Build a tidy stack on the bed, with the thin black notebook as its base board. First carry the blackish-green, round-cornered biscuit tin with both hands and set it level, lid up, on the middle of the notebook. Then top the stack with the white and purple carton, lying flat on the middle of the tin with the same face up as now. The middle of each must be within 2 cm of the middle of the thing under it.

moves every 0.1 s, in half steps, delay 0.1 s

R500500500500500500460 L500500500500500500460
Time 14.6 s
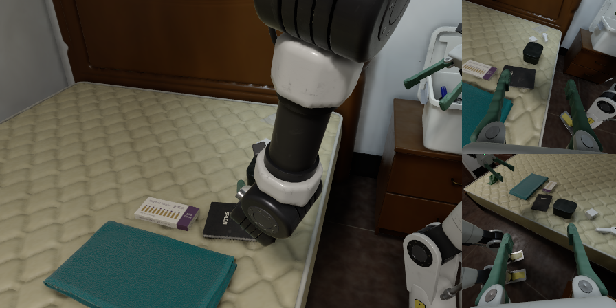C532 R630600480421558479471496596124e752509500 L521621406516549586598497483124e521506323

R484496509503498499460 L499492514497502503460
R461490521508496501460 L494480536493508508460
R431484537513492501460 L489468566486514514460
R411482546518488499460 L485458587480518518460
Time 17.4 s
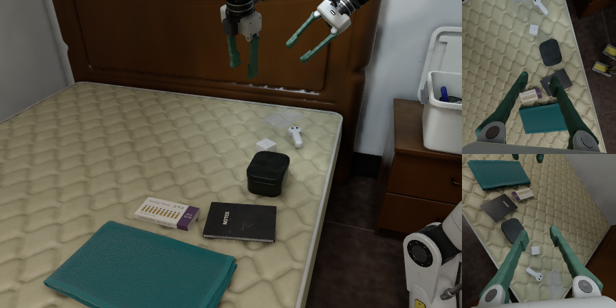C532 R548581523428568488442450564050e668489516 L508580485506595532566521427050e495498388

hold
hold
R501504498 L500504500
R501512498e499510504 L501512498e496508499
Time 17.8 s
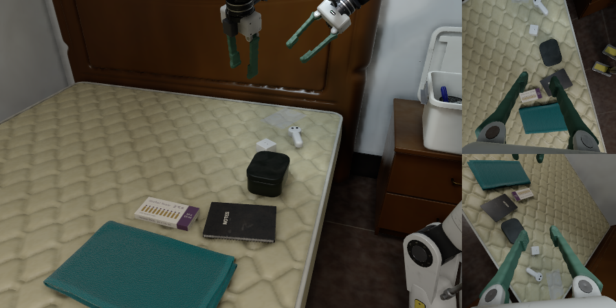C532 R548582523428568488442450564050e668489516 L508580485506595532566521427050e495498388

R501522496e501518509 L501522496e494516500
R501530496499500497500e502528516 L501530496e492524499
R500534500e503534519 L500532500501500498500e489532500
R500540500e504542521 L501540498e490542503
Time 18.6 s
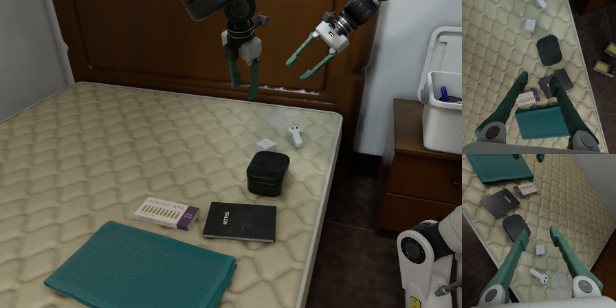C532 R549599522428569487442451565050e669506521 L508597484506595531566520427050e492513389

R500540500e504544512 L500540500e496542500
R499538502e502542512 L500540500e495540502
R500542500e503542510 L500540500e495540502
R500538500e503540510 L499538502e495540502
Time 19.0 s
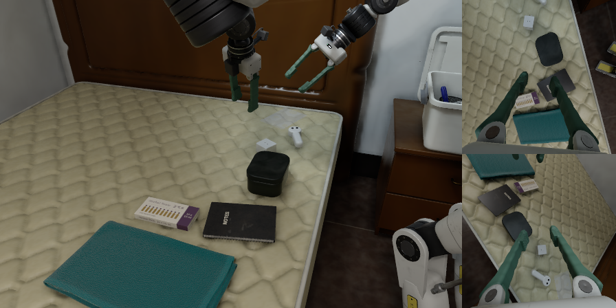C532 R549608522428569487442451565050e669515523 L508606484506595531566520427050e491522389

R499538502e503540510 L500540500e496540500
R499538502e503540510 L500540500e496540500
R500542500e501544507 L498540499e497542501
R499540502e501542507 L497538501e497540501
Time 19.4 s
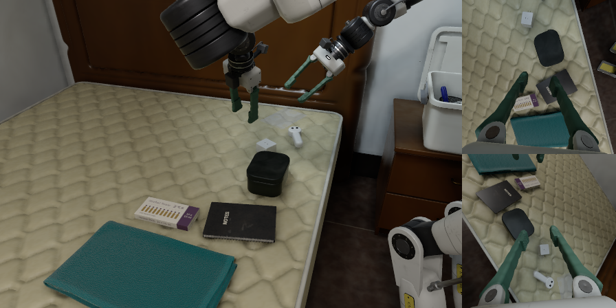C532 R549616522428569487442451565050e670524525 L508615484506595531566520427050e490531389

R500542500e500542504 L500542500e497540501
R500538500e501540507 L500538500e497538501
R500540500e501542507 L500540500e497540501
R499542502e500544506 L499544502e497542501
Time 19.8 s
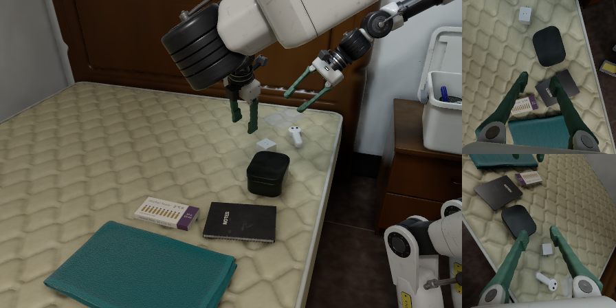C532 R549625522428569487442451565050e670533527 L508623484506595531566520427050e489539389

R500542500e500544506 L499544502e497542501
R499542502e500542506 L499542502e497540501
R500542500e500542506 L499540502e497540501
R500542500e500544506 L500542500e498540499
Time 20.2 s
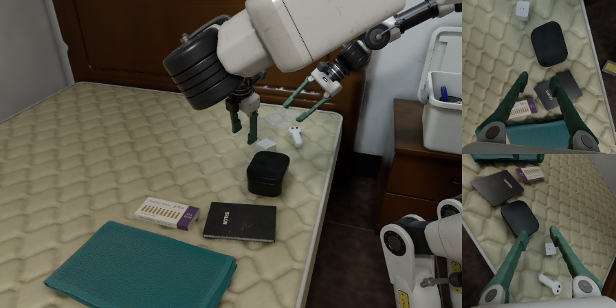C532 R549634522428569487442451565050e670542528 L508632484506595531566520427050e489548389

R499540502e501542507 L500540500e496538499
R499540502e501542509 L502540501e496538500
R500544500e501544509 L500544500e496542500
R500544500e503546510 L500544500e496544500
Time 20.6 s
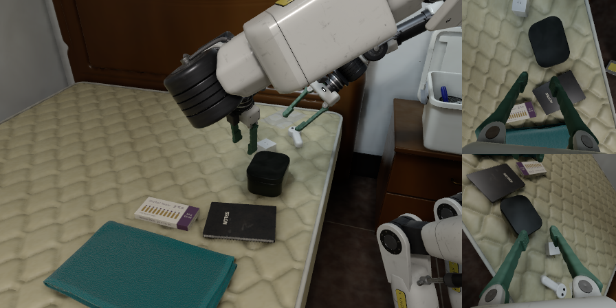C532 R548643522428569487442451565050e670551530 L508641484506595531566520427050e488557389

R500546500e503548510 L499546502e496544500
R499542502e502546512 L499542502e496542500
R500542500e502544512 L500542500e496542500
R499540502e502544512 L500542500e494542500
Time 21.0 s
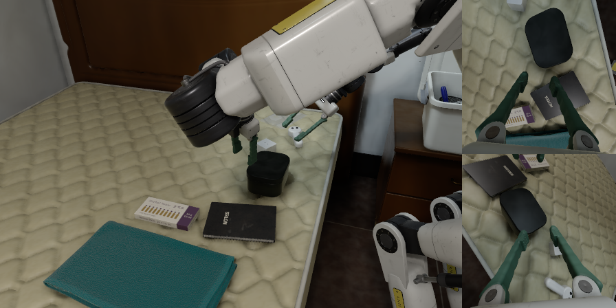C532 R548652522428569488442451565050e670561532 L508650484506595531566520427050e487566390

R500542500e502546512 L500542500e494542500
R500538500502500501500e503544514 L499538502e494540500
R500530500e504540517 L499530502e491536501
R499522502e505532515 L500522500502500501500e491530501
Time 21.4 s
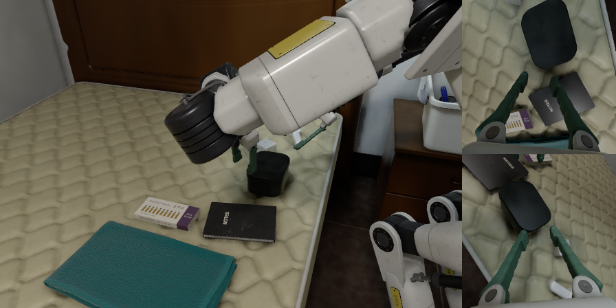C532 R548660522428568488442450564050e671570535 L508658485506595532566520427050e486574390

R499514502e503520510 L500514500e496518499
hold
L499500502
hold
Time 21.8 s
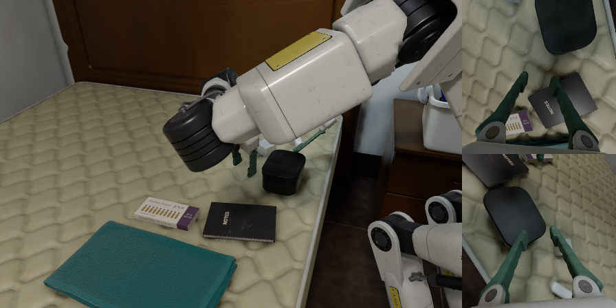C532 R548661523428568488442450564050e671572536 L508660485506594532566521427050e485576390

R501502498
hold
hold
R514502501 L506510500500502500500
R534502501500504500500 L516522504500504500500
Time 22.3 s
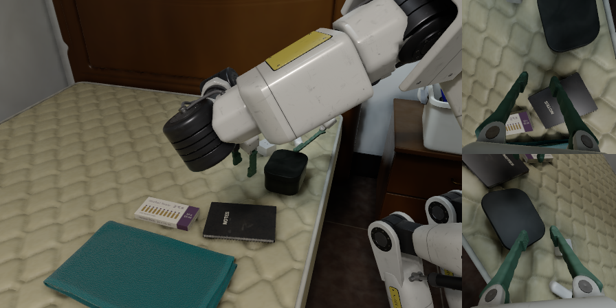C532 R548661523428568488442450564050e672572536 L508660485506594532565521427050e485577390

R559504504499508502500 L526536506500506500500
R574508504499508502500 L531544508500508500500
R563532504500508500500 L535550510500508500500
R540560501500506500500 L535550510500506500500
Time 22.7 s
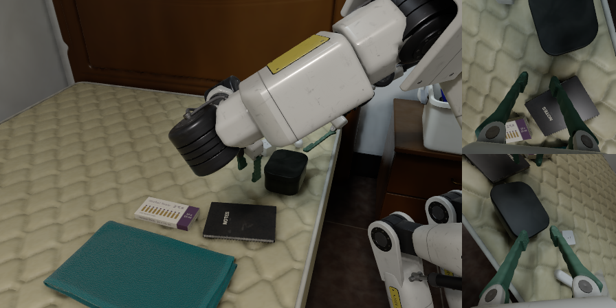C532 R561662523427568492446450567050e685574539 L513668486508594532562521424050e488582392

R519574501500504500500 L533548509500504500500
R508572501 L529542509
R501556498 L523532507
R499538497 L517522505
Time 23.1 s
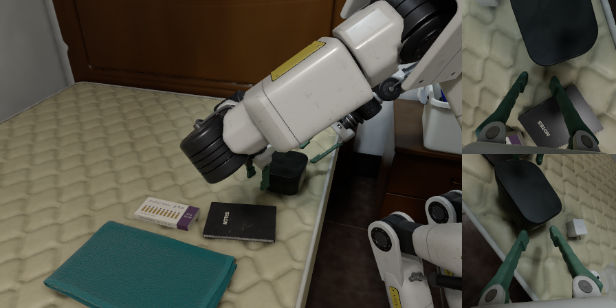C532 R565677524427568493447450568050e685582534 L520677488508595531560520423050e493588395

R499520502 L508512501
hold
hold
hold
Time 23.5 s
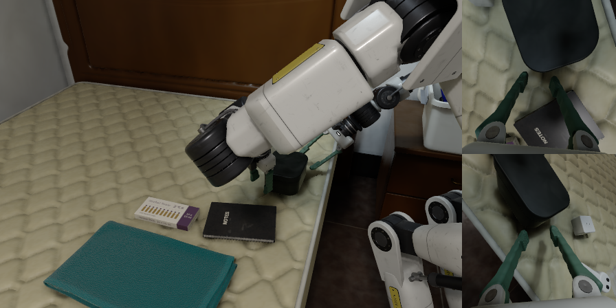C532 R565681524427568494447450568050e684584533 L522679489508595532560521423050e493589395

R497500497 L502502501
R493500495 L505502504
R490500492 L510502508
R488500491 L512500509
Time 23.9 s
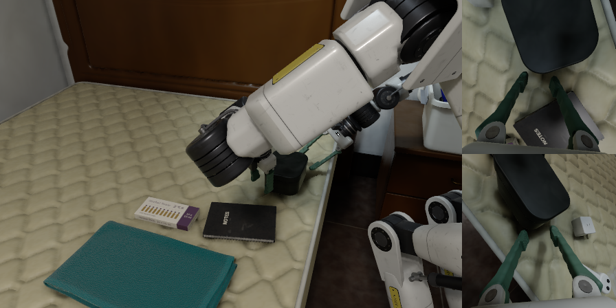C532 R564681523427568494447450568050e683584532 L523680490508594532560521423050e494590396

R488500491 L512500509
R488498491 L510500508
R490498492 L510500508
R488500491 L512500509
